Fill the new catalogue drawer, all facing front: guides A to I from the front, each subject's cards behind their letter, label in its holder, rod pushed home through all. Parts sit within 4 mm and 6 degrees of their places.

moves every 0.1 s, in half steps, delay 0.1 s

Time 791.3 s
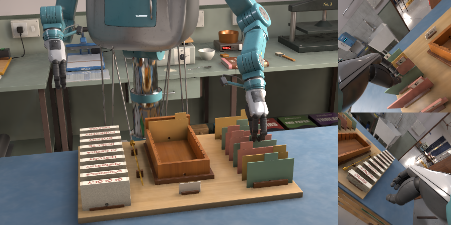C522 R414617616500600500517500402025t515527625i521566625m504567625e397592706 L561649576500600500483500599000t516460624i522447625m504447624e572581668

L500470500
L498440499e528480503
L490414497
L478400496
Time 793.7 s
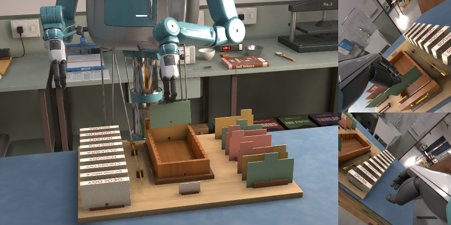C522 R414617616500600500517500402025t515527625i521566625m504567625e397591706 L498630610500600502483498599000t516460624i522446625m504447624e552592678

L499508504496504502500
L500516510494508505500
L501516508
L500512503
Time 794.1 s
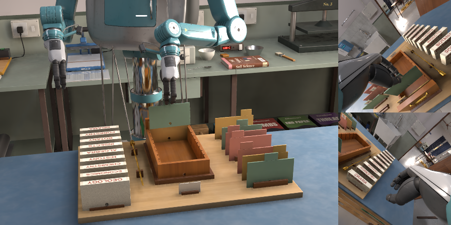C522 R414617616500600500517500402025t515527625i521566625m504567625e397591706 L498632611498600500486499599000t516460624i522446625m504447624e554591680

L500508500
L498506499
hold
hold
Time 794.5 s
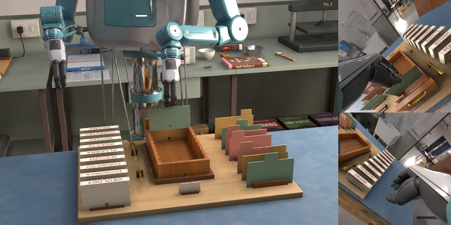C522 R414617616500600500517500402025t515527625i521566625m504567625e397591706 L498634612497600500486500599000t516460624i522446625m504447624e555591680

hold
L500502500
L500506500
L502510501
L502510501
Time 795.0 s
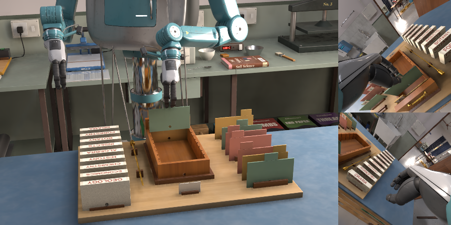C522 R414617616500600500517500402025t515527625i521566625m504567625e397591706 L498634611497600500487500599000t516460624i522446625m504447624e555591680

L500508500
L500504500499500502500
hold
hold
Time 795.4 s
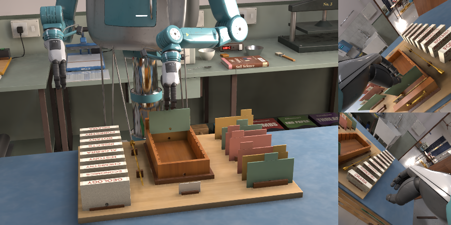C522 R414617616500600500517500402025t515527625i521566625m504567625e397591706 L498636612497600500487500599000t516460624i522446625m504447624e555591681

hold
L500520500
L500538500
L500546500
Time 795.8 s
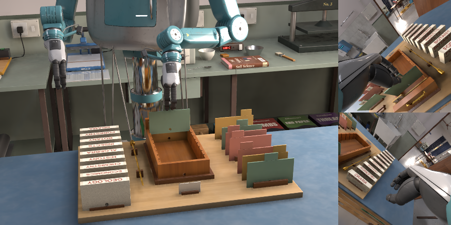C522 R414617616500600500517500402025t515527625i521566625m504567625e397591706 L498638611497600499486500599000t516460624i522446625m504447624e555591681

L500542500
L500534500
L500522500
L500510500
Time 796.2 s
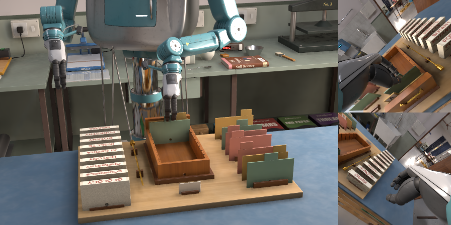C522 R414617616500600500517500402025t515527625i521566625m504567625e397591706 L498646611497600499486500599000t516460624i522446625m504447624e554591682

hold
L499502502
hold
Lt499498499i499505498m500501500
L500502500t500499500i500502499
Lt500501500i500499500m500499500
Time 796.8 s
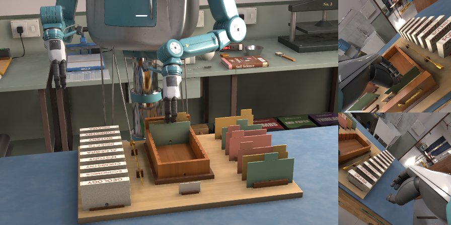C522 R414617616500600500517500402025t515527625i521566625m504567625e397591706 L498647612497600499486500599000t516461624i522447625m504447624e554591682

L501500498i500498500
L501494498t500501499i500497500m500498499
L501468498t500502500i500497500m500497500e510498493
L506446495t500506500i500494501m500494501e515496489
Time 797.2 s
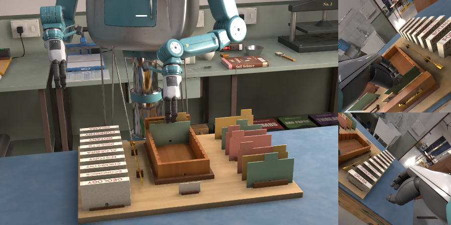C522 R414617616500600500517500402025t515527625i521566625m504567625e397591706 L498647611497600499486500599003t516462624i522444624m504445624e554591682

L533448472t500509500i500492501m500491501e528490479
L561464448e541482468
L577482432501498498500i499496500m500495501e546476462
L583494427e544474460
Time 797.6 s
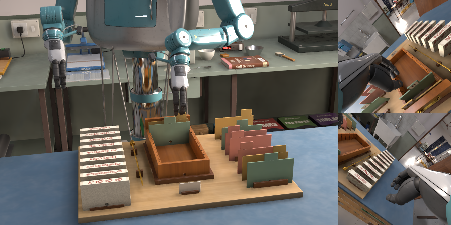C522 R414616616500600500517500402025t515527625i521566625m504567625e397592706 L507637604497600499486500599019t516471624i522436625m504436625e560589678

L583500427500498497500e543474462
L583498427i500499500
L585498428500498497500
L586498427
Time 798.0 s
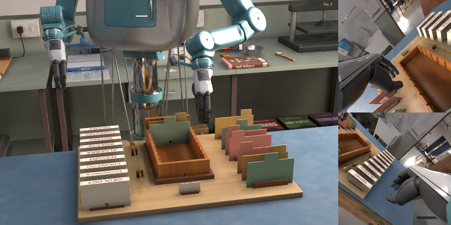C522 R414617616500600500517500402025t515527625i521566625m504567625e397592706 L525637589498600500485500599021t516471624i521435625m504435625e569583670

L585500428500498500500
L583498427500498500500
L583500427500498497500
L580506432500498497500
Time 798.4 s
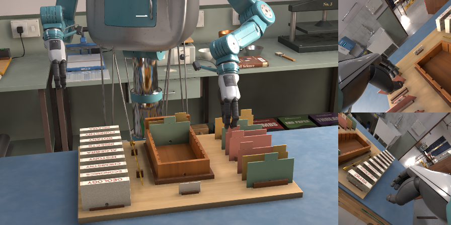C522 R414617616500600500517500402025t515527625i521566625m504567625e397592706 L543637573499600500484500599022t516471624i521435625m504435625e574578662

L557532453
L532558474
L512562491
L502548497
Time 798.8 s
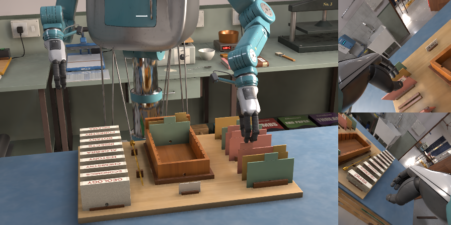C522 R414617616500600500517500402025t515527625i521566625m504567625e397592706 L553645564499600501483499599022t516471624i521435625m504435625e573576655

L497526500
L499510502
hold
hold
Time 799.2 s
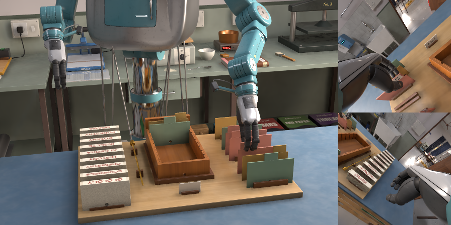C522 R414617616500600500517500402025t515527625i521566625m504567625e397592706 L553650564500600500483500599022t516471624i521435625m504435625e570578654

Lt500495500i500504500m500504500
Li501504500
Lt500495500m499504500
Lt500494500i500504500m500505500
Lt500493500i500504500m500505500
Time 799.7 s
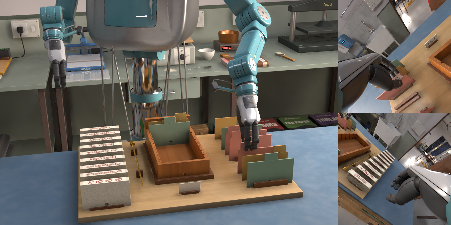C522 R414617616500600500517500402025t515527625i521566625m504567625e397592706 L553650564500600500483500599014t516467624i522438625m504439626e570578654

Lt501493499i500505499m500505498
Lt501494499i500506499m500506498
Li499506498
Lt500494499i499506499m500505499
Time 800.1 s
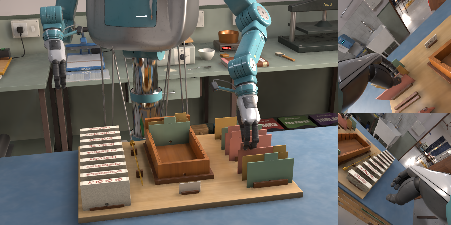C522 R414617616500600500517500402025t515527625i521566625m504567625e397592706 L553650564500600500483500599001t516460624i522444625m504444624e570578654

Lt500491498i499507498m500506498
Lt501488496i499507497m501506497
Lt501487495i499508497m501507496
L500494500t500487495
L500468500t500486494
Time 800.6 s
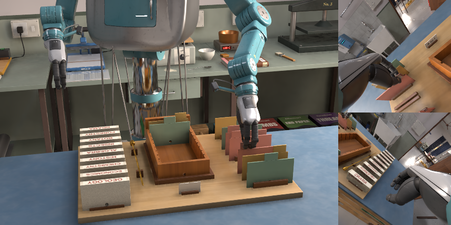C522 R414617616500600500517500402025t515527625i521566625m504567625e397592706 L553650564500600500483500599000t516460624i521446624m505447624e570578654

L498440499e530478502
L490414497e534472498
L477398498e528472493
L463396500e518478489
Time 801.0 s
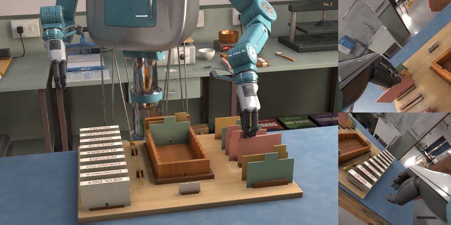C522 R414617616500600500517500402025t515527625i521566625m504567625e397592706 L552638564500600500483500599000t516460624i520446625m505447624e575574654

L449406505e509484484
L432434525501500498500
L417464546
L406488560504500498500
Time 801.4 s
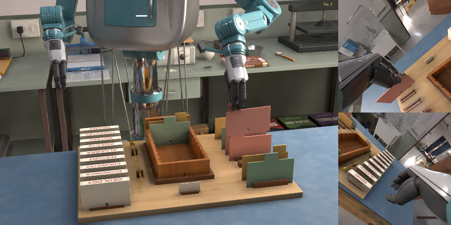C522 R414617616500600500517500402025t515527625i521566625m504567625e397591706 L542619566500600500483500599000t516460624i520446625m505447624e577571652

L407496563
L407500563502500497500
L407500563502500497500
L405500565
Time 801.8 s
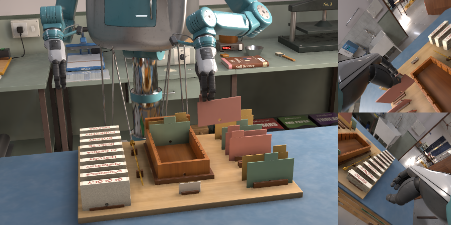C522 R414617616500600500517500402025t515527625i521566625m504567625e397591706 L525617577502600501483499599000t516460624i520446625m505447624e569578654

L405500565502500497500
L407500563e436530500
L409506563502500497500e436526503
L421530554
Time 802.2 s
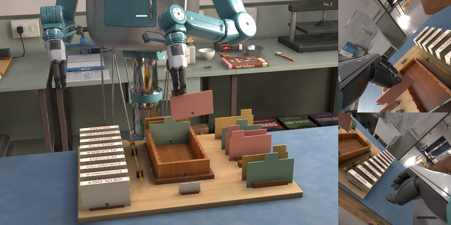C522 R414617616500600500517500402025t515527625i521566625m504567625e397592706 L502617593504600502483499598000t516460624i520446625m505447624e556586655

L439554542503500500500
L467560525
L488550509
L499530502
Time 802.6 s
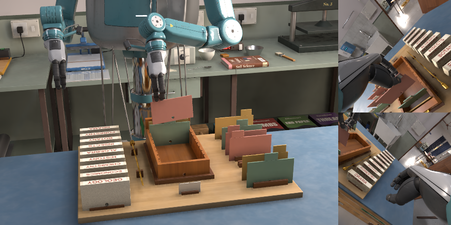C522 R414617616500600500517500402025t515527625i521566625m504567625e397591706 L489626602505600503482498598000t516460624i520446625m505447624e547590659

hold
hold
hold
L500508503492508507500
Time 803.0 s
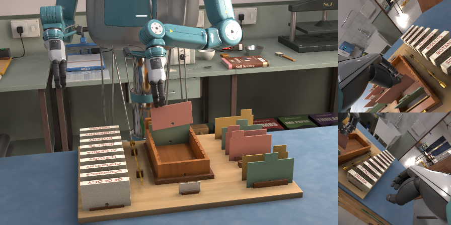C522 R414617616500600500517500402025t515527625i521566625m504567625e397591706 L489630602505600504482497598000t516460624i520446625m505447624e547590660

L501516508486516512500
L501516508488512509500
L500512503
L500510500
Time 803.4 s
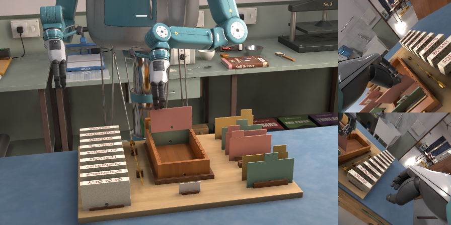C522 R414617616500600500517500402025t515527625i521566625m504567625e397591706 L489633603499600497490503599000t516460624i520446625m505447624e552590664

L500508500
hold
hold
hold
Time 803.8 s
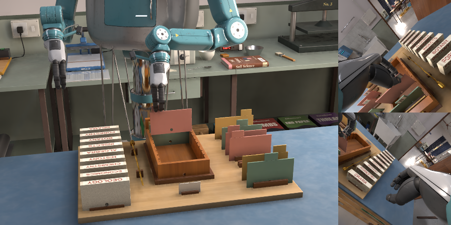C522 R414617616500600500517500402025t515527625i521566625m504567625e397591706 L489634603499600496490504599000t516460624i520446625m505447624e552590664

hold
L500500500500502500500
L500500500499502502500
L500502500
L500504500
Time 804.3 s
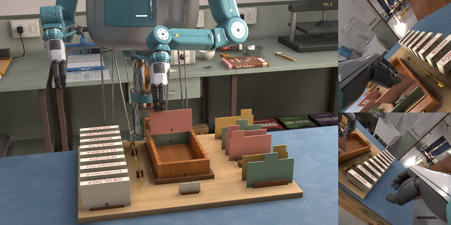C522 R414617616500600500517500402025t515527625i521566625m504567625e397591706 L489634603499600496491504599000t516460624i520446625m505447624e553590664

L500508500
L500510500
L500508500
L499504502
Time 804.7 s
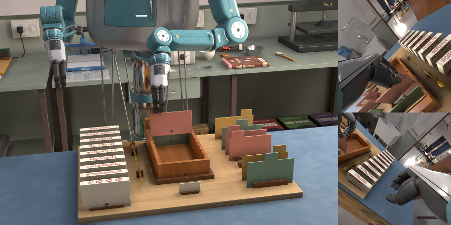C522 R414617616500600500517500402025t515527625i521566625m504567625e397591706 L489636603499600496491504599000t516460624i520446625m505447624e553590665

L499502502
hold
hold
L500520500e502498497
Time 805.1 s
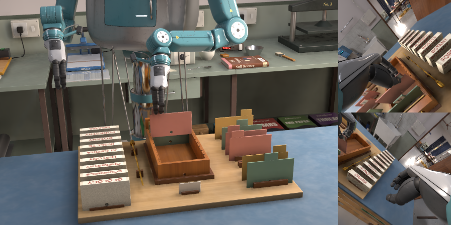C522 R414617616500600500517500402025t515527625i521566625m504567625e397591706 L489636603498600496491504599000t516460624i520446625m505447624e553590665

L500538500
L501544498
R500500500 L500542500
L500534500
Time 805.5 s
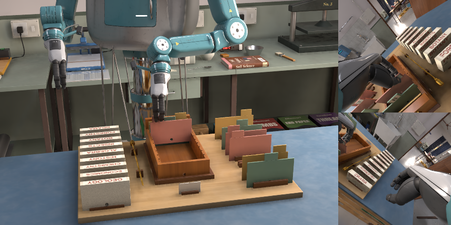C522 R414617616500600500517500402025t515527625i521566625m504567625e397591706 L489644603499600496491504599000t516460624i520446625m505447624e552590665

L499522502
L500510500
hold
hold
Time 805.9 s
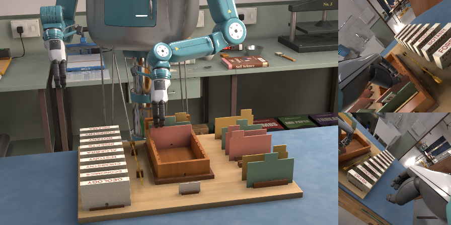C522 R414617616500600500517500402025t515527625i521566625m504567625e397591706 L489648603498600496491504599000t516460624i520446625m505447624e551590666

Lt499498499i500506498m500501500
L500502500t500499500i500502499m500501500
Lt500500499i500499500m500499500
L500496500t500500499i500498500
L500472500t500501500i500497500m500498500
L506450502t500502500i500497500m500497500
L533448512t500506500i500494500m500494500
